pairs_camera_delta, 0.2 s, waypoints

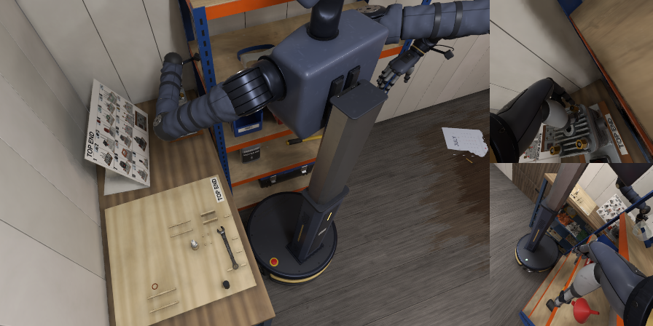R 609 -315 1254, 3 55 83, -88 41 -24, 96, tips 15 -12 123, 21 106 124, 4 106 125, -13 107 122, -28 104 102. L -296 -354 1385, 3 56 83, 45 73 -51, 7, tips 15 -31 125, 16 -62 126, 6 -44 74, -10 -40 66, -22 -39 60. Base. Camera 1135, -4 -55 -83

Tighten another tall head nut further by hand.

R: position x=+0 y=+0 z=+0 rotation rx=+0.0 ry=-0.2 rz=-0.2 thumb thumb_x=+0 thumb_y=+0 thumb_z=+0 index index_x=+0 index_y=+0 index_z=+0 middle middle_x=+0 middle_y=+0 middle_z=+0 | L: position x=+0 y=-1 z=-1 grip=-7 thumb thumb_x=+1 thumb_y=-9 thumb_z=-2 index index_x=+1 index_y=+11 index_z=-2 middle middle_x=+0 middle_y=+0 middle_z=-1 ring ring_x=+0 ring_y=+0 ring_z=+0 little little_x=+1 little_y=+0 little_z=+0 | base forward=+0 left=+0 turn_left=-0.1
